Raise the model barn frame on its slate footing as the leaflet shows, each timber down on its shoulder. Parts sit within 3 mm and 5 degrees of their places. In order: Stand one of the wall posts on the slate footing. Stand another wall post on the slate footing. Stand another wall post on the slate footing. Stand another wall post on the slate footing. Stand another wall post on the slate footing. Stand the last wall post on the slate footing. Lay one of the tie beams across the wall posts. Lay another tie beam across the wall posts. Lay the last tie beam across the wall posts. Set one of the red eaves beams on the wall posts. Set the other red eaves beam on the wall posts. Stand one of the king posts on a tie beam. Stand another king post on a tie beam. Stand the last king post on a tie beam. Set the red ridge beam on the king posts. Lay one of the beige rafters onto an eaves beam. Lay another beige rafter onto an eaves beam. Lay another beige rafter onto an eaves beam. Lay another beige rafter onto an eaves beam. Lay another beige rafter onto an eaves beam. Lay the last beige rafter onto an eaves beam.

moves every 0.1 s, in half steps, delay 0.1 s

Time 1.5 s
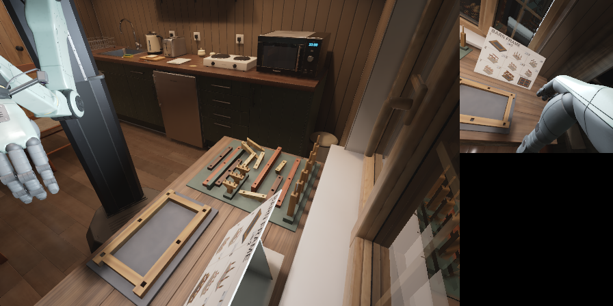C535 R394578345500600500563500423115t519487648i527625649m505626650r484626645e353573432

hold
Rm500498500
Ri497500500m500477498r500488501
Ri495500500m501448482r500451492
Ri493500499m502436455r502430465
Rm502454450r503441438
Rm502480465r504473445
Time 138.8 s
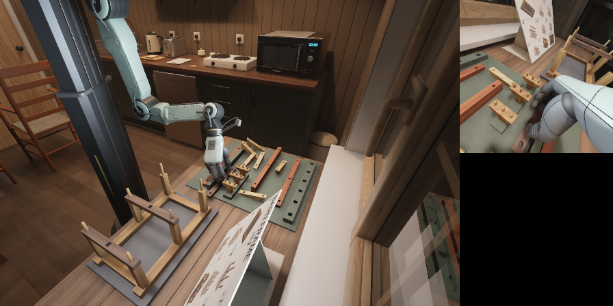C535 R493649426531595503467514407038t519527649i530585650m509585650r486548580e402600486

R493502485
R491502486
R490502485m499503502
R490502482
R491502484
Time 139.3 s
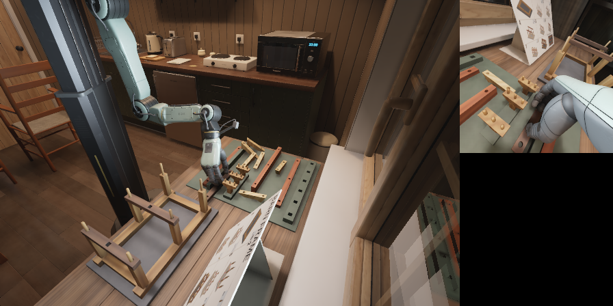C535 R490649422531595503467514407038t519527649i530585650m508584650r486548580e401600486

R494502490
hold
R500496500m500505501
R500490500
R499478498500498500500m500502500
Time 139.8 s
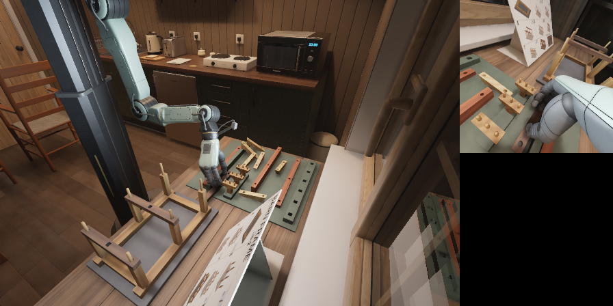C535 R489648420531595503466514407040t519527649i530585650m508588651r486548580e401600486

R494470500500494500500m500498499
R484470500500484503500
R475478498498474504500m500498499
R471484496498468504500
R469486497498466504500
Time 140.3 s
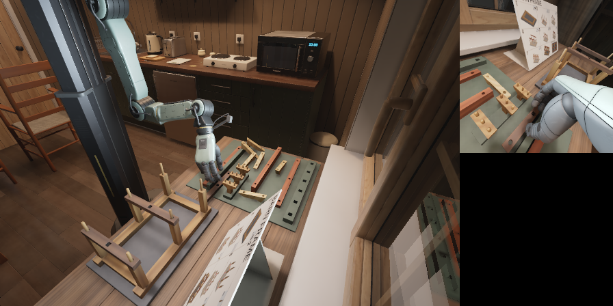C535 R484641420528596508484513402039t519527649i530585650m508586650r486548580e396600488

R469488497497464505500
R471490496497464505500
R471488493497464505500
R473488489495464504500
R477486482495464504500
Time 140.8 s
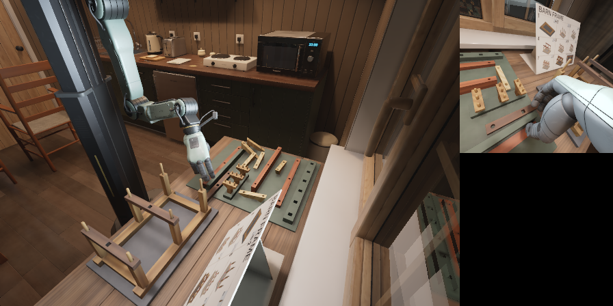C535 R476638419519597513517509402039t519527649i530585650m508586650r486548580e389601492

R483486477494464505500
R494486471494464505500
R503488469495464504500
R510488468494464502500
R512492471494464502500
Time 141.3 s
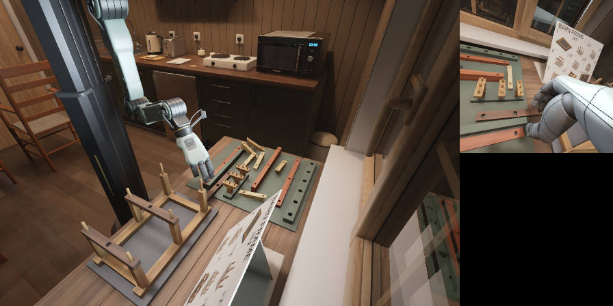C535 R474635411511599513550506413039t519527649i530585650m508586650r486548580e392600488

R512498471494464502500
R514506473493464501500
R512516477493464501500
R509524482494466500500
R504528489494468500500
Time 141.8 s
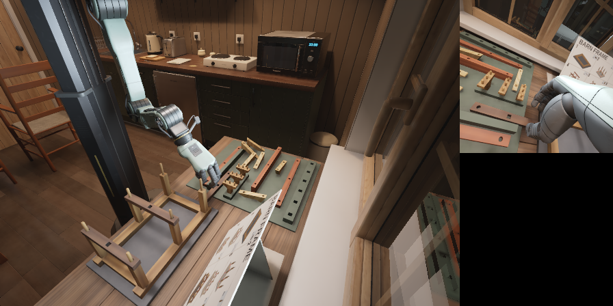C535 R477638404505599510576502435039t519527649i530585650m508586650r486548580e397600481

R502530493494472500500
R503528497497482500500
R502524499497490500500
R500514500
hold
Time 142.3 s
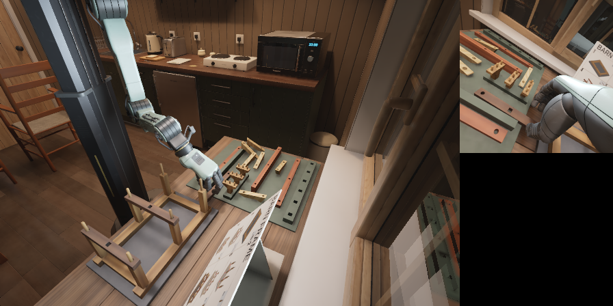C535 R478644403504600507586501448039t519527649i530585650m508586650r486548580e398599479

hold
hold
hold
R496516498t500503500i500495500m500497500
R495530497t500505500i500494500m500495500
R496538498502502499500i500494500
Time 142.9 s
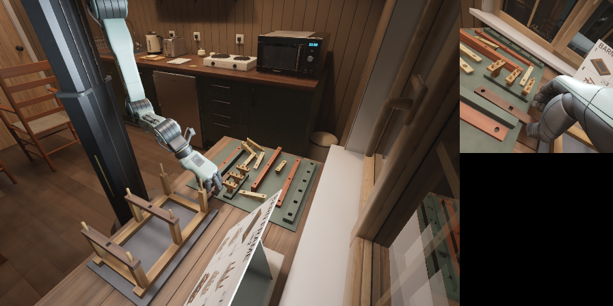C535 R477648403504600508585501448033t519530649i530581650m508583650r486548580e397600480

R499536498t500504500i500494499m500495500
R499528498t500504500i500494500m500495500
R500518500t500504500i500494500m500495500
Rt500504500i500495500m500495500
R500502500t500499500i500499500m500495500
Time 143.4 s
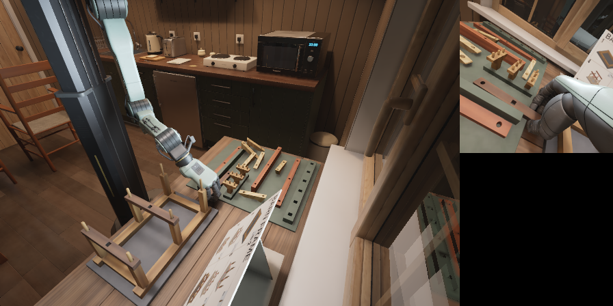C535 R477654403505600508585500447021t520535649i531573651m508575650r486548580e397600480

Rm500495500
Rt500501500i500498500m501500500
Rt501515497i499492498m500496498r500501499
R498498501t503528491i498486495m500491495r500500497
R498492501t504535487i497482493m499485493r500500496
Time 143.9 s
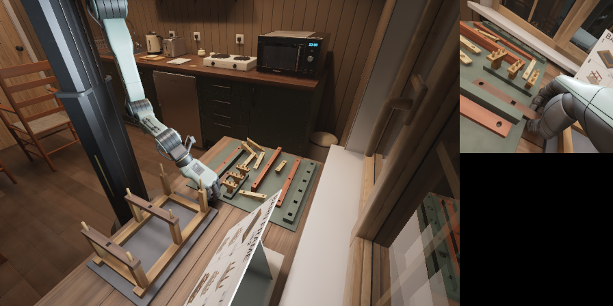C535 R477654403505600508585500447017t519536649i531572650m508573650r486548578e397600480

R500482500
R502472499t504533487i497481493m499484493r500500497
R502468499r500500497
R500470500r500500497
R500474500r500501497
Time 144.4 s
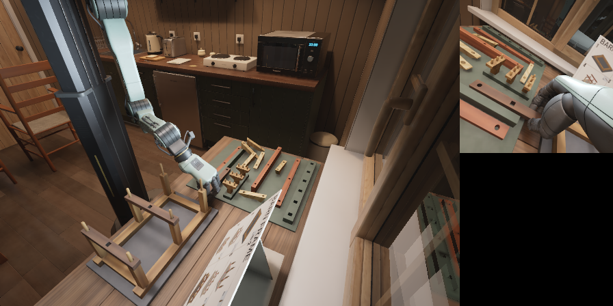C535 R477647403505600508585500447016t519537648i531571650m509572649r486548573e397600480

R500484500r500501497
hold
Rr500501497
hold
Rr500496501
Rr500497501
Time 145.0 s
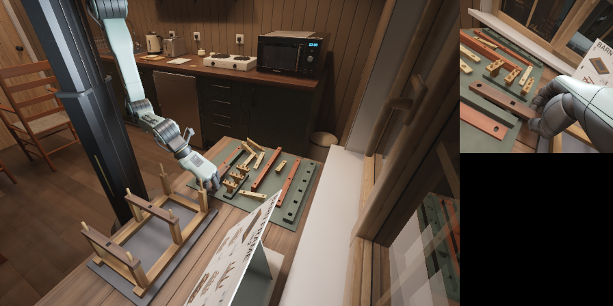C535 R477645402505600508585500447016t519537648i532571650m510572650r486550569e397599480

Rr500497502
hold
Rr500499501
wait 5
R500486500500504500500
R498472501500508500500
R497462500500516500500
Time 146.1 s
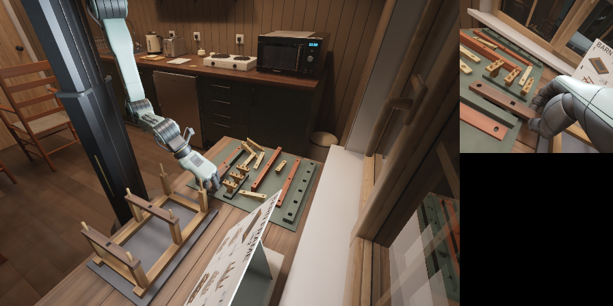C535 R477644402505600508584500446016t519537648i532571650m510572650r487546571e397600480

R494460500500524500500
R494460500500530500500
R492460499500534500500
R489462499500536500500
R487462498500536500500
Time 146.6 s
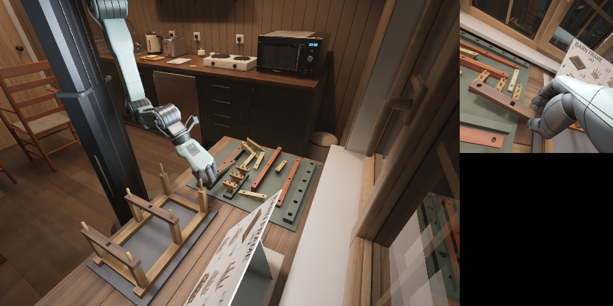C535 R475632402507600506567500425016t519537648i532571650m510572650r487546571e396600483

R486462499502534499500
R483464499500534500500
R480466498500534500500
R479466497500534500500
R476468497500534500500
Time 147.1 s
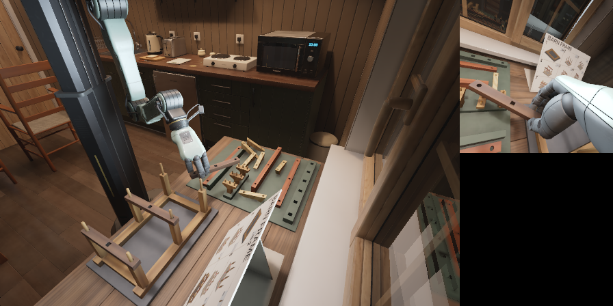C535 R471623402510599504541499409016t519537648i532571650m510572650r487546571e396600484

R476468497500536500500
R473470496501536502500
R471474496501534502500
R471476496500534500500
R468476496500534500500
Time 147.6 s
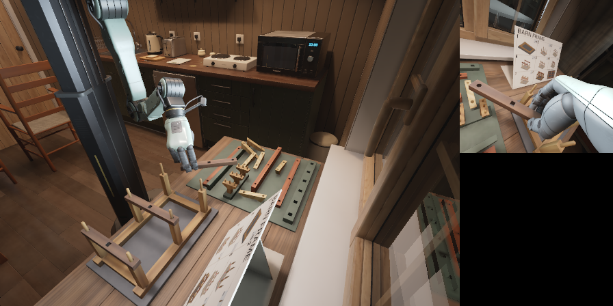C535 R463614400511599500505500400016t519537648i532571650m510572650r487546571e397600483

R466476494500534500500
R468480496501536502500
R468480496501536502500
R468480496498534501500
R466480494498534501500
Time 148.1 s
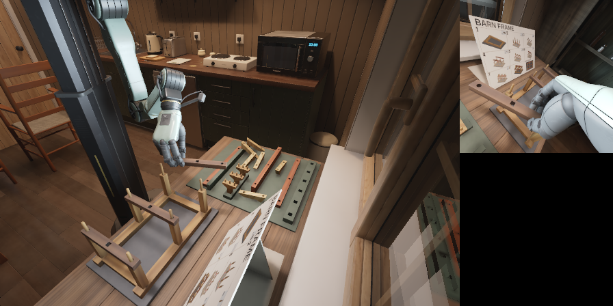C535 R454608399511599496471500404016t519537648i532571650m510572650r487546571e400599481

R464482494501534502500
R458488494501530502500
R458496494500522500500
R473510496500512500500
R489520499
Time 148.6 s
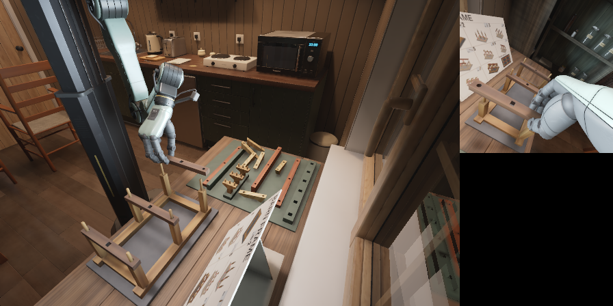C535 R443605397510599493447500415016t519537648i532571650m510572650r487546571e401599480

R500514500
hold
hold
R500500500
hold
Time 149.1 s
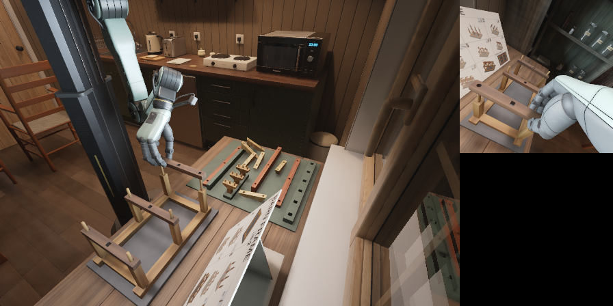C535 R443608397509599493447499415016t519537648i532571650m510572650r487546571e400599480

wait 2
R499504498
R497510497500498500500
R499512498
R500512500
R500510500499500498500
